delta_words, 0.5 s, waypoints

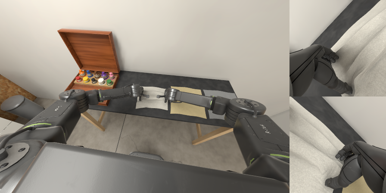R 163 626 424, 0 100 0, 16 0 99, 55, tips 13 4 104, 18 70 105, 3 73 105, -11 73 102, -23 72 92. L -30 626 448, 0 100 1, -16 1 -99, 70, tips 13 3 105, 18 -80 106, 4 -78 105, -11 -80 103, -24 -81 89. Base. Head 8 55. Camera 1478, 0 82 57, 100 0 0

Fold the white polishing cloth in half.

R right 1 down 4 away 2 tipaway 0 close 7t500508501i500499500m500499501r500494500l500497499 L right 1 down 4 away 1 tipaway 0 close 20t500490501i500505500m500503500r500507500l501506502 B500500500
